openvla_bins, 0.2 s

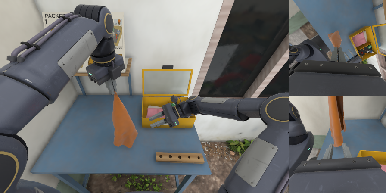R 37 129 616, -90 40 17, -15 -65 74, 31. L -119 -24 455, 0 68 73, 59 -59 55, 2. Base. Head 0 41. Camera 697, 0 -75 -66

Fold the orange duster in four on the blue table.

116 124 133 128 125 125 64 128 128 128 128 128 128 13 128 128 128 128 128
